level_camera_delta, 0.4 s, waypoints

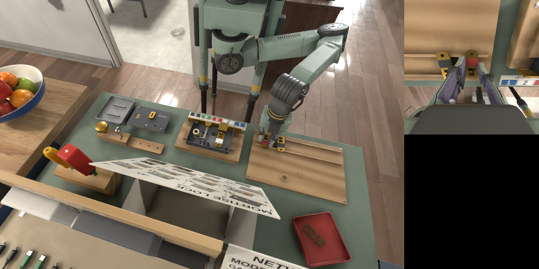R 222 653 401, 0 100 0, -96 0 28, 25. Base. Camera 687, -2 84 54, 100 2 0

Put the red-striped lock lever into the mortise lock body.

R492460500500500500490 B500500500
